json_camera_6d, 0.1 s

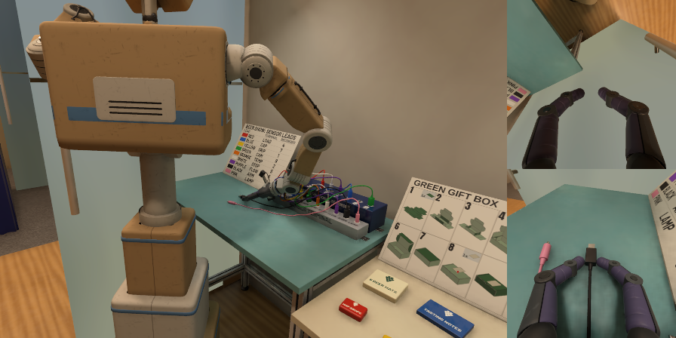R -26 123 1296, -74 29 61, 57 -22 79, 18, tips 0 -19 147, 0 16 147. L -471 -152 1195, -12 80 59, -97 3 -24, 20, tips 0 18 146, 0 -18 147. Base. Camera 1352, 3 -96 -29
{"right": {"position": [-0.026, 0.123, 1.296], "rotation": [-0.366, -0.931, 0.003, 0.569, -0.221, 0.792], "gripper": 0.018, "thumb": [0.000, -0.019, 0.147], "index": [0.000, 0.016, 0.147]}, "left": {"position": [-0.471, -0.152, 1.195], "rotation": [0.215, 0.601, -0.770, -0.969, 0.035, -0.244], "gripper": 0.020, "thumb": [0.000, 0.018, 0.146], "index": [0.000, -0.018, 0.147]}, "base": [0.000, 0.000, 0.000]}

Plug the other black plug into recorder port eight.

{"right": {"position": [-0.025, 0.128, 1.298], "rotation": [-0.375, -0.927, 0.006, 0.573, -0.227, 0.788], "gripper": 0.000, "thumb": [0.000, -0.013, 0.147], "index": [0.000, 0.010, 0.147]}, "left": {"position": [-0.471, -0.153, 1.196], "rotation": [0.216, 0.600, -0.770, -0.969, 0.035, -0.244], "gripper": 0.021, "thumb": [0.000, 0.019, 0.146], "index": [0.000, -0.019, 0.146]}, "base": [0.000, 0.000, 0.000]}
